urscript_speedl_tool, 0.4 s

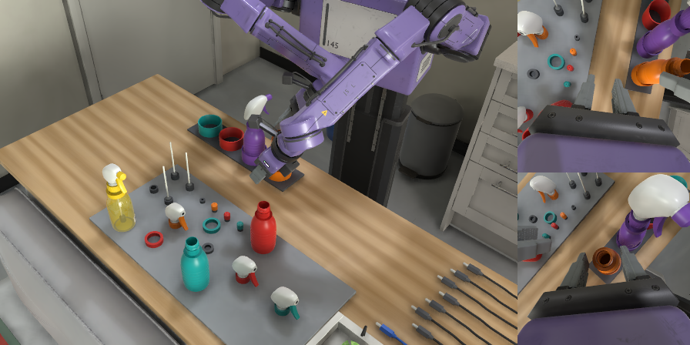R 59 810 1042, -61 79 -7, -10 1 99, 58. L 12 817 909, -37 86 36, 67 -2 74, 34. Base. Camera 945, 0 67 74, 100 0 0

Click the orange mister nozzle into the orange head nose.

speedl(in_tool([0.017, 0.002, -0.020, 0.00, 0.00, 0.00]), a=5) # right
rq_move(98) # right
speedl(in_tool([0.004, -0.011, 0.008, 0.03, 0.00, -0.06]), a=5) # left
rq_move(164) # left
set_base([0.000, 0.000, 0.000])
